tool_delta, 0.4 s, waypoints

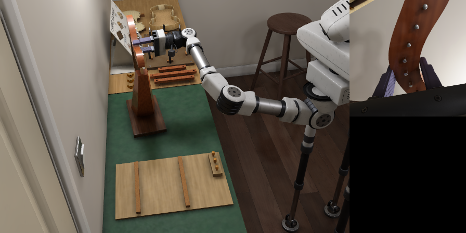R -212 783 1477, -98 0 -22, 7 -93 -35, 42. Camera 1166, -4 62 79, 100 7 0

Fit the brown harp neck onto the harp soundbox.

R505493499500500500490
